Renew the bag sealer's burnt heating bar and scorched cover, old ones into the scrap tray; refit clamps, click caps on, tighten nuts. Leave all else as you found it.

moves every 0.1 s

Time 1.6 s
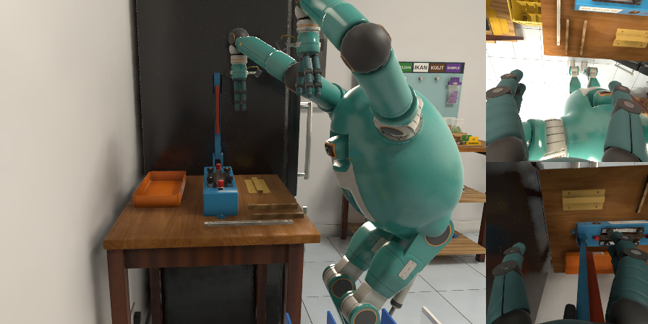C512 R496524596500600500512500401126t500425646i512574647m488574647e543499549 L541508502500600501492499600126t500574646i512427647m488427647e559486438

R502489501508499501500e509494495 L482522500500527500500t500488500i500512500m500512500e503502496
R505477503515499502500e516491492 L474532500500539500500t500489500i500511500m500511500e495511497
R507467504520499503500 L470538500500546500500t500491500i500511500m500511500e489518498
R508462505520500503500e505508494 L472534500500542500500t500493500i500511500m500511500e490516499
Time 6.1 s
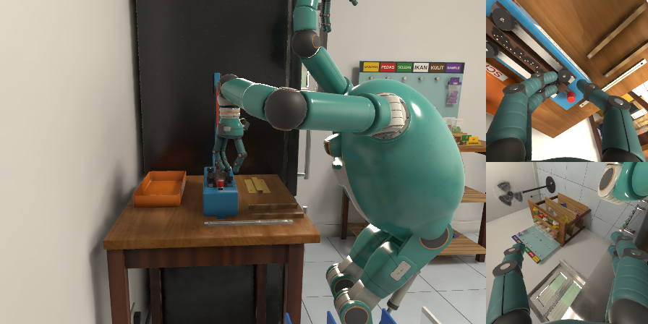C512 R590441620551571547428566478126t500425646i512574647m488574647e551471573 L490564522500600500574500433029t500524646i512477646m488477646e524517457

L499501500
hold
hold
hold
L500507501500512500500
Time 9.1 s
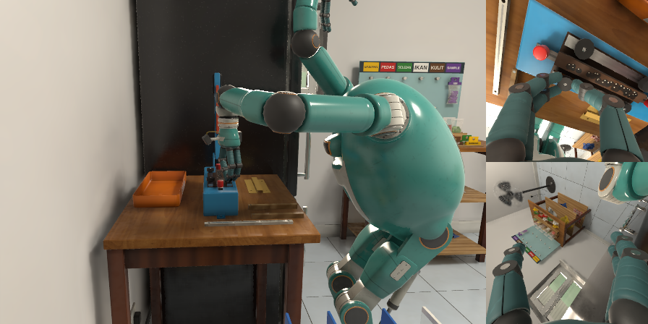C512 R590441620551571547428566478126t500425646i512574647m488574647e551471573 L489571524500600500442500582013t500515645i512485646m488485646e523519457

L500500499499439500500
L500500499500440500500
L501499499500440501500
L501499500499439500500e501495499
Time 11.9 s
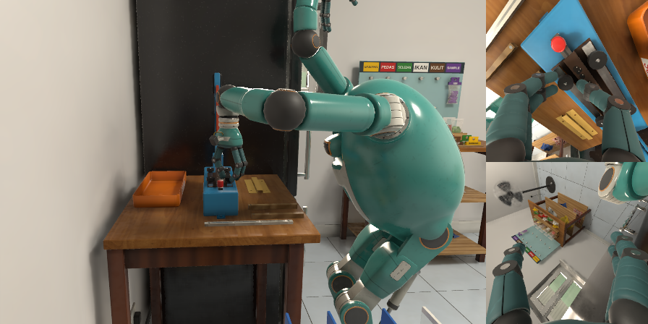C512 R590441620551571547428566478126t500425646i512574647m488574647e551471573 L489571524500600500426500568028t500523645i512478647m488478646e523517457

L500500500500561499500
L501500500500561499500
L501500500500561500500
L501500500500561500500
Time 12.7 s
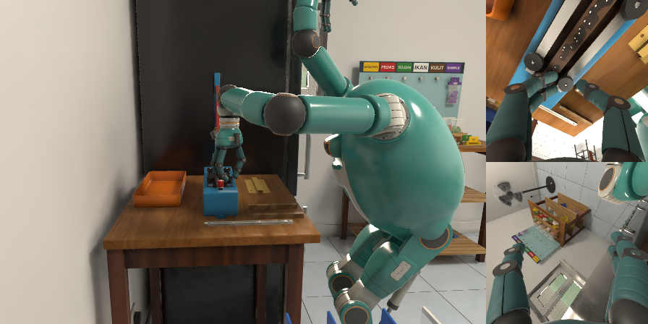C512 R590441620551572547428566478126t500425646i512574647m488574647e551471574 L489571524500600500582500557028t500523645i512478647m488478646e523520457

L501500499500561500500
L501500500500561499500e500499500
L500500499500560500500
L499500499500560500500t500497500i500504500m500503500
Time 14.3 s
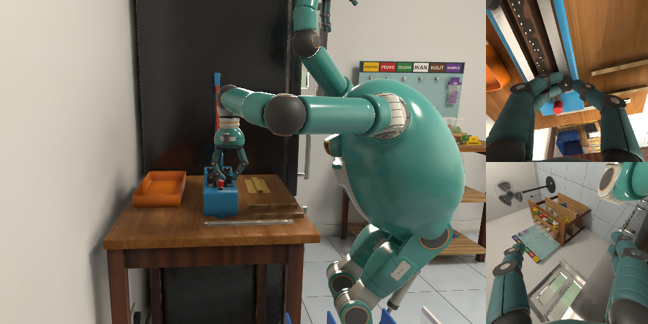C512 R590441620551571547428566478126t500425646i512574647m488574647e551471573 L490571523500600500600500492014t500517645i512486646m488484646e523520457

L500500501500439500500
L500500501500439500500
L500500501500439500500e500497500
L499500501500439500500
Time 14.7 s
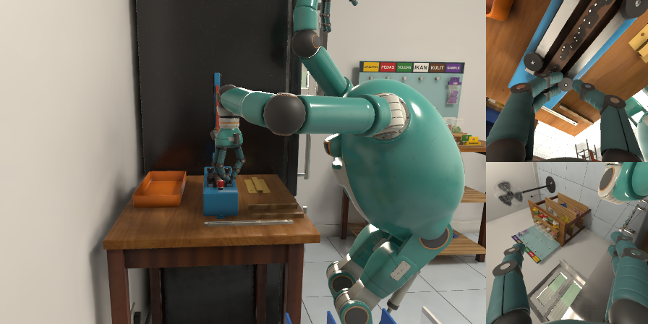C512 R590441620551571547428566478126t500425646i512574647m488574647e551471573 L489571524500600500568500573014t500516645i512486646m488484646e523520457

L499500501500439500500
L499500500499440500500
L499500500499440500500e500494501
L500500500500439500500
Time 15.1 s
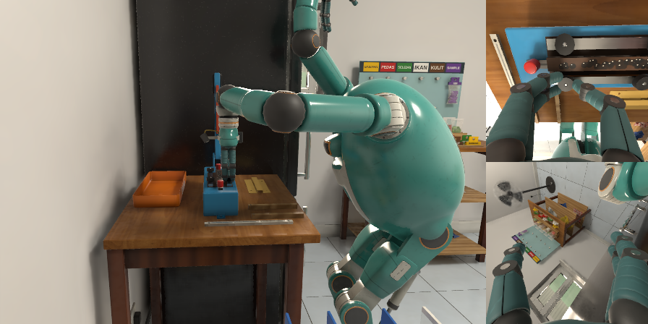C512 R590441620551572547428566478126t500425646i512574647m488574647e551471573 L489571524500600500486500599014t500516645i512486646m488484646e523518457

L500500500500439501500
L500500500500439500500
L500500500500439500500
L500500500500439500500
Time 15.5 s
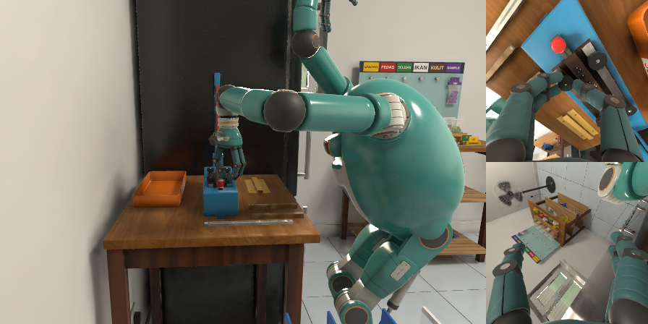C512 R590441620551571547428566478126t500425646i512574647m488574647e551471573 L489571523500600500413500550014t500516645i512486646m488484646e523518457

L500500500500439500500
L500500500500439500500e500494501
L500500500500439500500
L500500500500439501500
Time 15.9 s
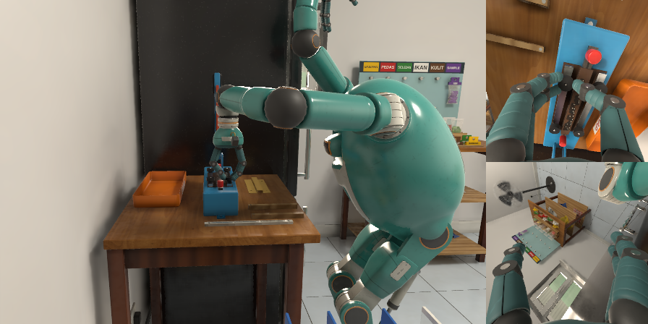C512 R590441620551571547428566478126t500425646i512574647m488574647e551471573 L489571523500600500407500463014t500516645i512486646m488484646e523516457

L500500500499439500500
L500500501500439500500
L500500501500439500500t500490496i500508497m500508497
L501500501500439501500t500496499i500503499m500503499
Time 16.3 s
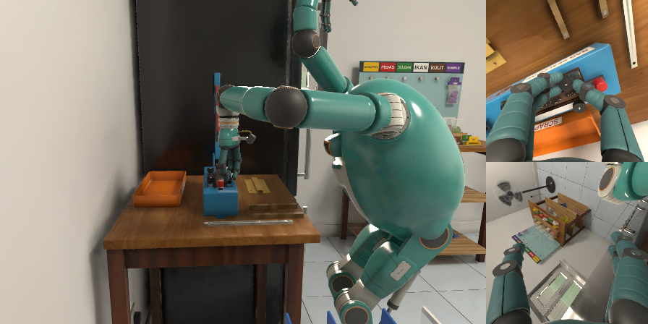C512 R590441620551571547428566478126t500425646i512574647m488574647e551471573 L489571523500600500471500404014t500517645i512486646m488485646e524516457

L500500501500442500500t500501500i500499500m500499500e501495499
L500500500500462500500t500502500i500498500m500497500
L500500500500485500500t500502499i500496500m500496500
Lt500503499i500496500m500496500
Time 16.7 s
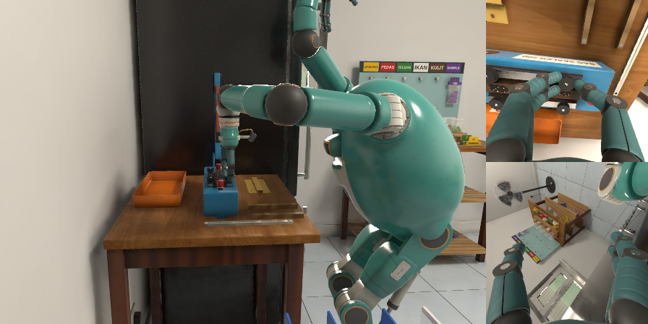C512 R590441620551572547428566478126t500425646i512574647m488574647e551471573 L489571523500600500516500401020t500520645i512484646m488482646e524515457

Li500496500
L500500500500503500500i500497500m500498500
L499500500500523500500t500501500i500497500m500498500
L499500500500546500500t500501501
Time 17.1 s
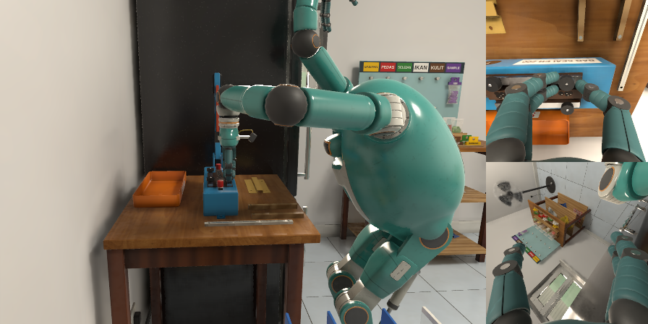C512 R590441620551572547428566478126t500425646i512574647m488574647e551471573 L489571523500600500493500400025t500522644i512480646m488479646e524515457

L499500500500558500500t500501501i500498500
L500500500500560500500t500501501
L500500500500561500500
L500500501500561500500e499499502
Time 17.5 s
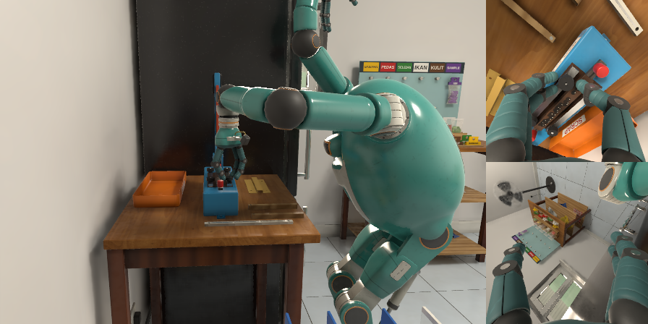C512 R590441620551572547428566478126t500425646i512574647m488574647e551471573 L489571523500600500418500443027t500523645i512479646m488478646e524517457

L499500501500561500500
L500500501500561500500
L500501501500560500500
L500500501500561500500
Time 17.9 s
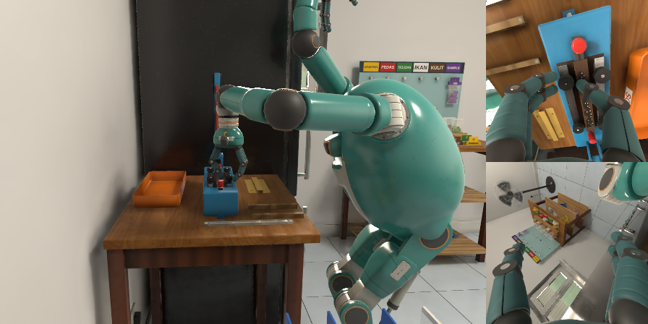C512 R590441620551571547428566478126t500425646i512574647m488574647e551471573 L489571524500600500404500528027t500523645i512478646m488478646e523517457

L500500501500561500500
L501500500500560500500
L501500500500561500500e500500500
L500500500500561500500
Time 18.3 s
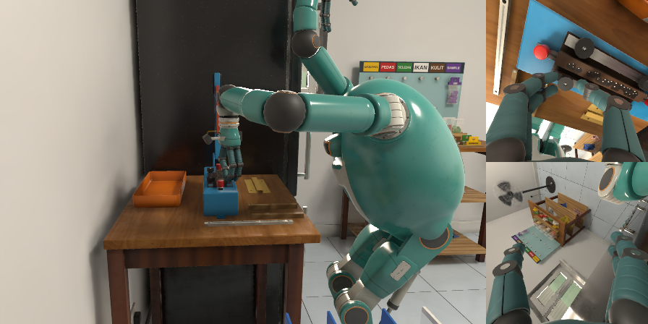C512 R590441620551571547428566478126t500425646i512574647m488574647e551471573 L489571524500600500463500593027t500523645i512478646m488478646e523518457

L500500500500561500500
L501500500500561499500
L501500500500561499500
L501500500500561500500
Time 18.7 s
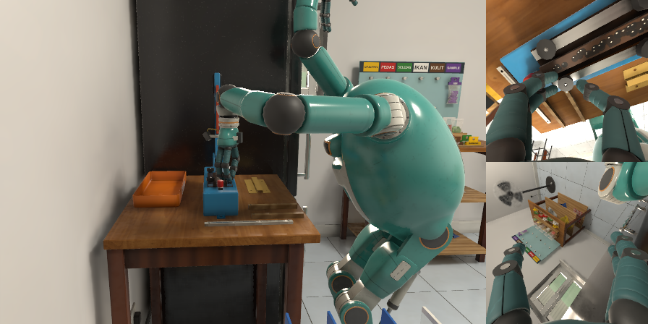C512 R590441620551571547428566478126t500425646i512574647m488574647e551471573 L489571524500600500549500587027t500523645i512478646m488478646e523520457

L501500499500560500500e501500498
L501500499500561500500
L500500500501561500500
L500500500500560499500
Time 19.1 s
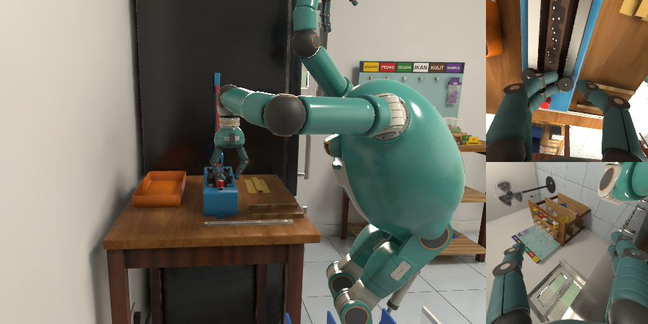C512 R590441620551572547428566478126t500425646i512574647m488574647e551471574 L490571524500600500599500515027t500523645i512478646m488478646e523520457

L500500499500561499500e500499500
L500500499500561500500t500497500i500502500m500502500
L499500499500561500500t500495500i500504500m500504500
L499500499500558500500
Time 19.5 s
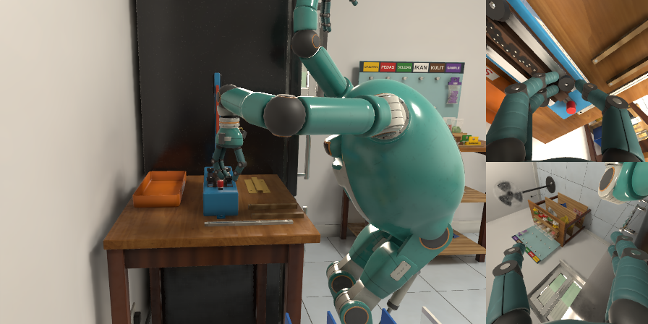C512 R590441620551572547428566478126t500425646i512574647m488574647e551471574 L489571523500600500574500432022t500520645i512481646m488480646e523521457

L500500500500538500500t500495500i500504500m500504500
L500500500500515500500t500501500i500504500m500504500
Lt500499499i500499500m500499500
Lt500494498i500503499m500503499
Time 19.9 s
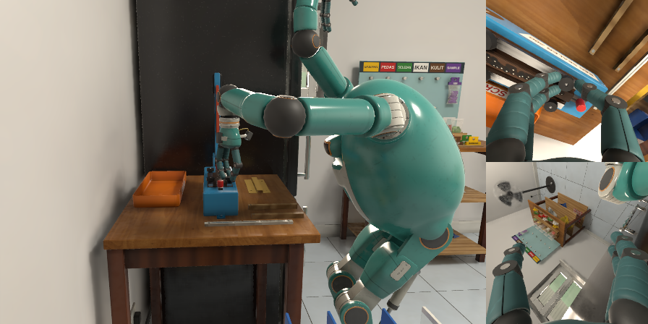C512 R590441620551572547428566478126t500425646i512574647m488574647e551471574 L490571523500600500556500417020t500520645i512483646m488483646e523521457

L500500500500497500500t500487495i500506497m500507497
L500500500500477500500t500484494i500510497m500510497
L500500501500454500500
L500499501500442500500m500510496e501496499
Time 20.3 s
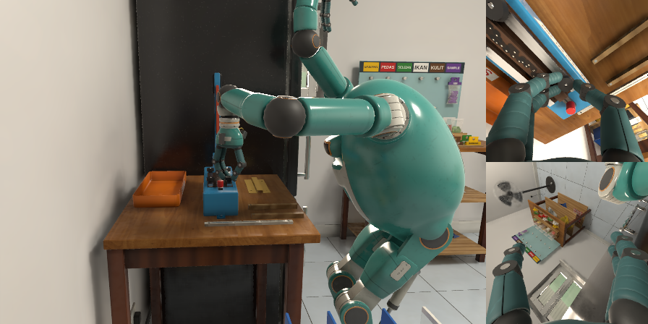C512 R590441620551572547428566478126t500425646i512574647m488574647e551471574 L490571523500600500586500450015t500517645i512485645m488484646e523521457

L500499501500440500500m500511496
L499500501500439500500
L499500501500439500500
L500499501500439500500t500487495i500506498m500509497
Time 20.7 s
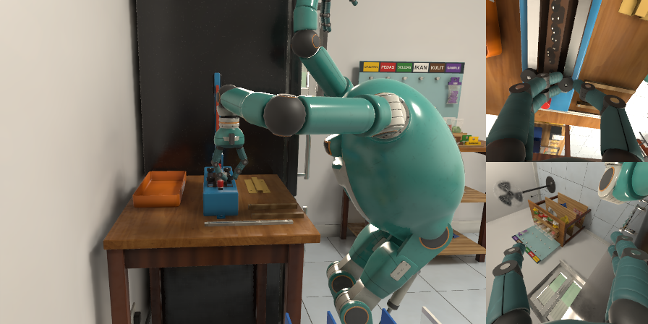C512 R590441620551571547428566478126t500425646i512574647m488574647e551471573 L490571524500600500593500536015t500517645i512485646m488484646e523520457

L500499501499440500500t500486494i500507497m500510496e500495500
L500500501499439500500i500508497
L499500500500439501500m500511496
L499499500500439501500t500487495
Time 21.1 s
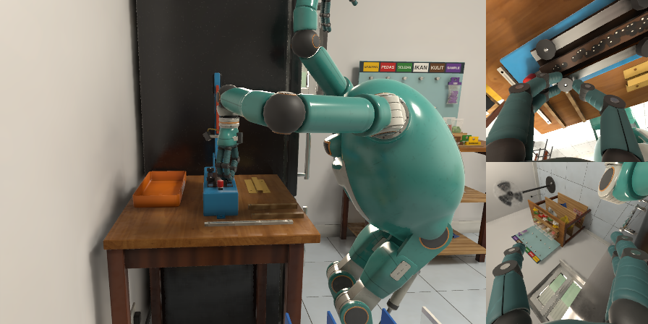C512 R590441620551572547428566478126t500425646i512574647m488574647e551471573 L489571524500600500530500595015t500516645i512485646m488483646e523519457

L499499500500439500500
L499500500500439500500t500488496i500507498m500510497e500497500
L500500500500439500500t500490496i500506498m500509497
L500499500500439500500t500488495i500507497m500510496
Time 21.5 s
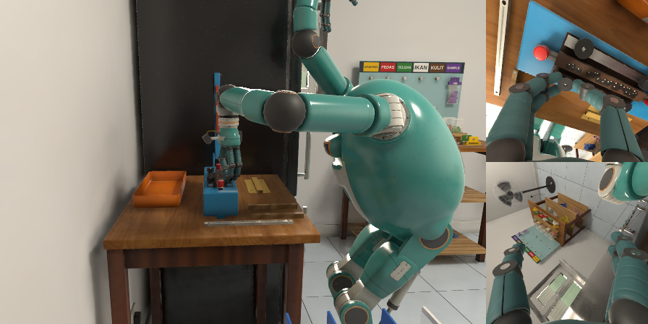C512 R590441620551572547428566478126t500425646i512574647m488574647e551471573 L489571524500600500444500583015t500516645i512485646m488483646e523518457

L500500500500440500500t500487495i500509497m500512496
L500500500500439500500e500495501
L500500500500439500500
L500500500500439500500m500511496
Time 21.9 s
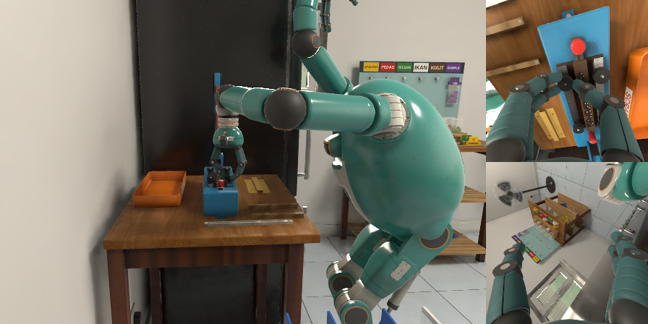C512 R590441620551572547428566478126t500425646i512574647m488574647e551471573 L489571523500600500400500507015t500516645i512485646m488483646e523517457

L501500500500439500500t500488495i500508497m500510496
L501499500500439500500t500487495i500509497m500511496
L501500501500440500500
L500500501500439500500e500495501
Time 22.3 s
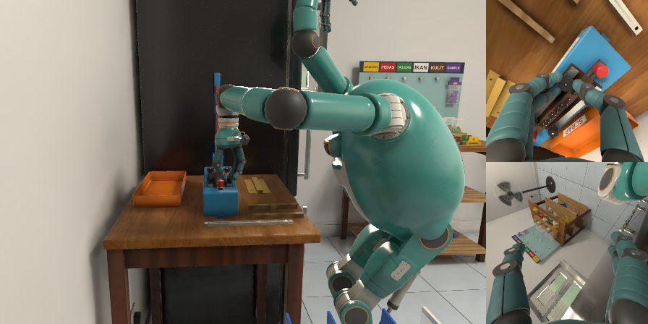C512 R590441620551571547428566478126t500425646i512574647m488574647e551471573 L489571523500600500432500427015t500517645i512485646m488484646e524517457

L500499501500439500500t500489496i500507498m500509497
L500499501500439500500t500496498i500502499m500503499
L500500501500442500500t500501500i500499500m500499500
L500500501500462500500t500502500i500498500m500498500
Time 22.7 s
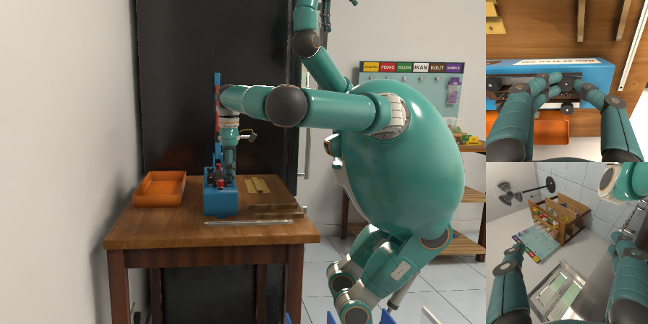C512 R590441620551571547428566478126t500425646i512574647m488574647e551471573 L489571523500600500510500400018t500519645i512485646m488483646e524515457

L500500500500485500500t500502500i500496500m500496500
Lt500502500i500496500m500496500
Lm500498500
L500500500500503500500
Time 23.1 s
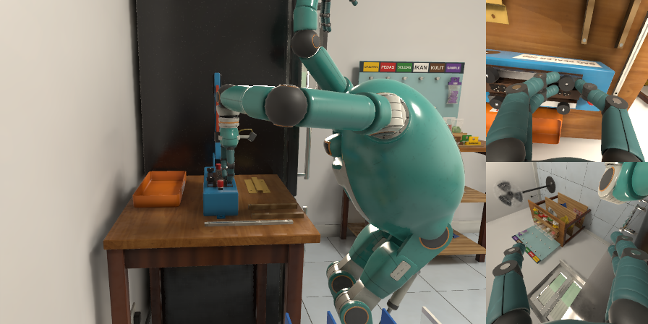C512 R590441620551571547428566478126t500425646i512574647m488574647e551471573 L489571523500600500515500401023t500521646i512481646m488480646e524515457

L500500500500521500500t500502499i500498500m500499500
L499500500500543500500t500502500
L499500500500555500500i500498501m500499501e500499500
L499500500500557500500
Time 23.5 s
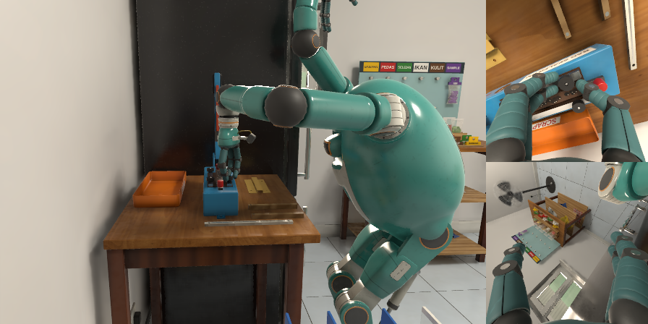C512 R590441620551571547428566478126t500425646i512574647m488574647e551471573 L489571523500600500454500411027t500523645i512479646m488479646e524515457

L500500500500557500500
L500500501500557500500
L500500501500557500500
L499500501500557500500
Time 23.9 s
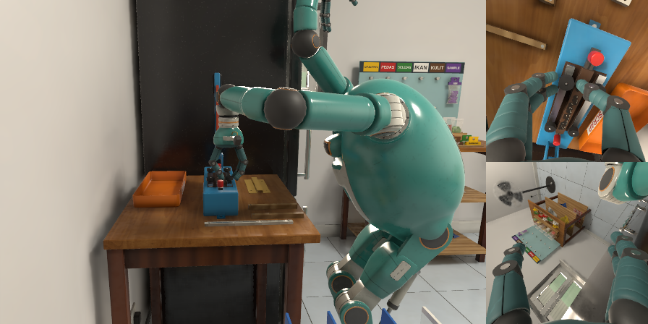C512 R590441620551572547428566478126t500425646i512574647m488574647e551471573 L489571523500600500403500475027t500523646i512478647m488479647e523517457

L500500501500557500500m500499500
L500500501500557500500t500496500i500504500m500504500e500500500
L500500500500558500500t500495500i500506500m500506500
L500500500500555500500t500495500
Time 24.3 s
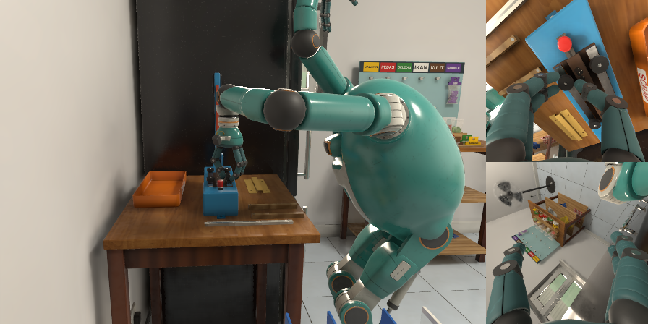C512 R590441620551572547428566478126t500425646i512574647m488574647e551471573 L489571524500600500417500556020t500519646i512482647m488482647e523517457

L500500500500536500500i500502500m500502500
L500500500500514500500t500496499i500503499m500503499
Lt500492496i500507497m500506497
Lt500487495i500510496m500510496
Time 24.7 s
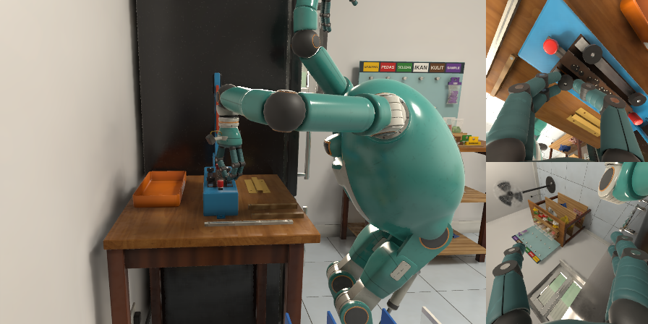C512 R590441620551571547428566478126t500425646i512574647m488574647e551471573 L489571524500600500432500573016t500517645i512484646m488484646e523518457

L500500500500497500500t500488495i500510496
L500499500500478500500t500491497i500508498m500508498
L500499499500457500500
L500499499500446500500i500507498e501495499
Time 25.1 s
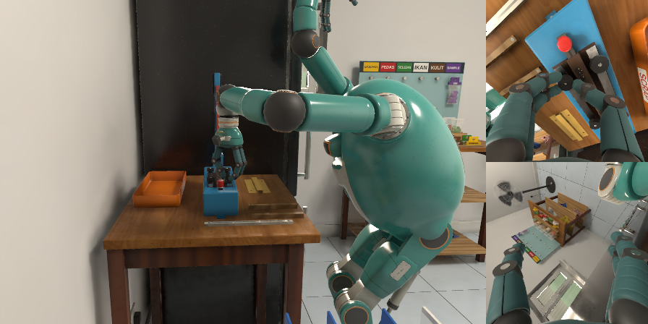C512 R590441620551571547428566478126t500425646i512574647m488574647e551471573 L489571524500600500408500539015t500517645i512485646m488485646e523518457

L500499499500443500500
L500498499500442500500
L500498499500442500500
L500498500500443500500t500489496i500508497m500508497
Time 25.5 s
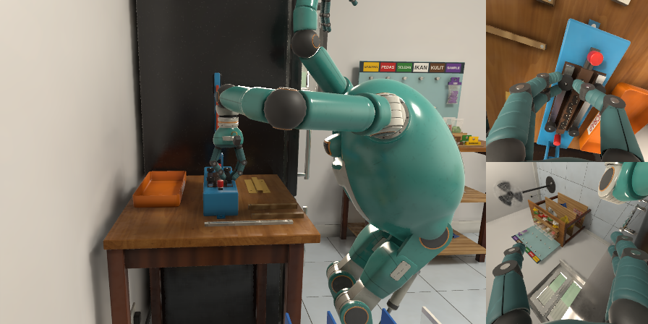C512 R590441620551571547428566478126t500425646i512574647m488574647e551471573 L489571523500600500410500456015t500517645i512485646m488485647e523517457

L501498500500443500500t500488495i500509497m500509497e501495499
L501498500500442500500t500486494i500510496m500510496
L501497500499442500500
L501497500499442500500t500485494i500511496m500511496
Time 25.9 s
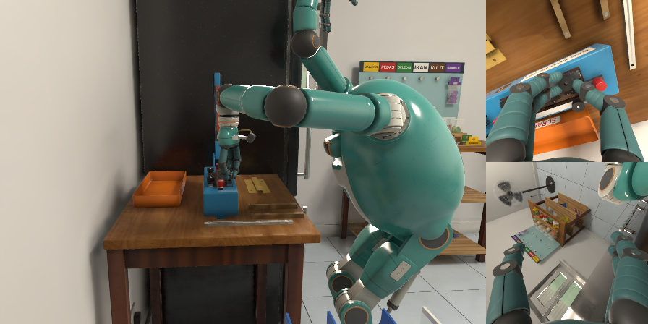C512 R590441620551572547428566478126t500425646i512574647m488574647e551471574 L489570523500600500474500403014t500516645i512485646m488485646e524515457

L501498500500445500500
L501500500500464500500
L500500500500486500500
Lt500488496i500509497m500509497
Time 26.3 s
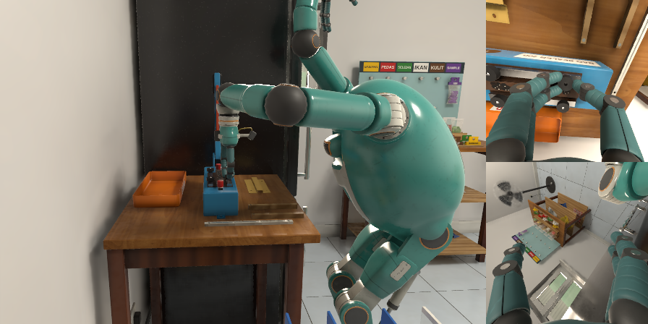C512 R590441620551571547428566478126t500425646i512574647m488574647e551471574 L489570523500600500517500401014t500516645i512485646m488485646e524515457

Lt500490497i500507498m500507498
hold
L500494500500503500500t500490496
L499486500500507500500
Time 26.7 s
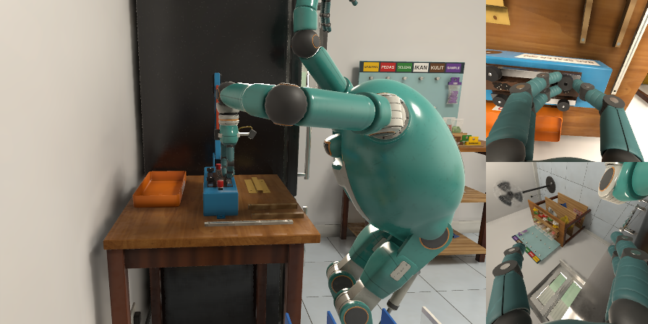C512 R590441620551571547428566478126t500425646i512574647m488574647e551471573 L489568523500600500514500401015t500516645i512484647m488485647e524514457

L490481494500520500500e501490501
L479482487500535500500e500492502
L467488480500544500500i500508497m500508497e499498502
L460497476500546500500t500489495i500510496m500509496e497503504
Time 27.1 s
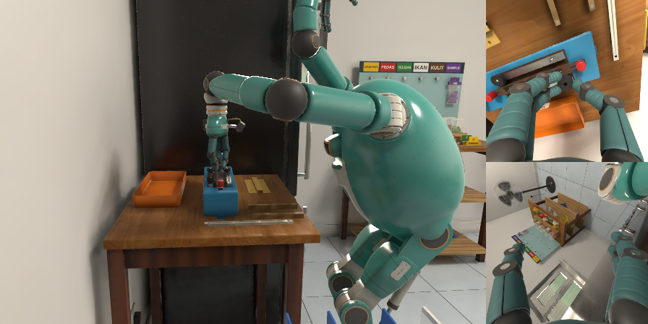C512 R590441620551571547428566478126t500425646i512574647m488574647e551471573 L479562517500600500463500407015t500516645i512484647m488485647e524512457

L457500474500545500500t500487495i500511496m500510496
L457500475500545500500m500511496
L459502476500545500500t500486494i500511496
L462508477500547501500
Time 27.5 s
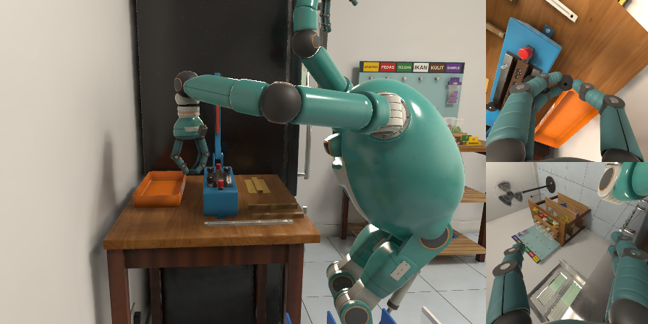C512 R590441620551571547428566478126t500425646i512574647m488574647e551471573 L461562506501600501414501450014t500516645i512485647m488485646e521514462

L468516480500549501500
L480532488500551501500
L491547495500551501500
L498551499500548501500
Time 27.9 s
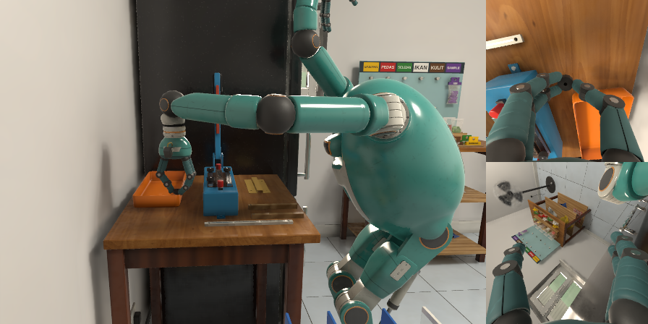C512 R590441620551572547428566478126t500425646i512574647m488574647e551471573 L453578501500600500402500521014t500516645i512485647m488485646e519521465

L500545500500542501500
L500534501500528500500
L500523500500515500500t500490496i500509497m500508497
L500512500500506501500t500496499i500503499m500503499
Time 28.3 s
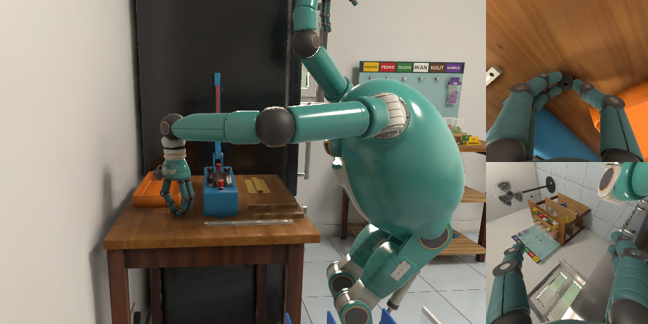C512 R590441620551572547428566478126t500425646i512574647m488574647e551471573 L453591501500600500416500554014t500516645i512485647m488485646e519528465

Lt500501500i500499500m500499500
L501500500500500500500t500502500i500498500m500498500
Lt500503500i500497500m500497500
L500501500t500504500i500496500m500496500
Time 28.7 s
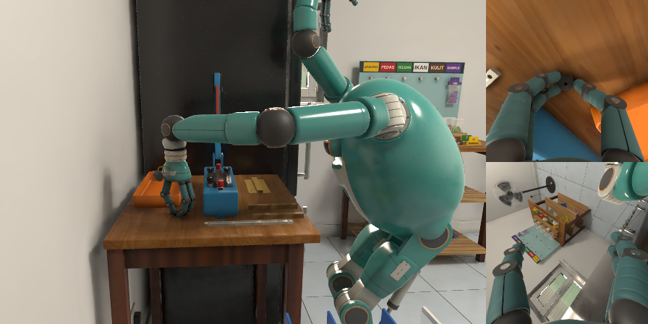C512 R590441620551572547428566478126t500425646i512574647m488574647e551471573 L453591501500600500416500555020t500519645i512482647m488483647e519528465

Lt500506500i500493500m500493500
Lt500504500i500495500m500495500
Li500497500
hold
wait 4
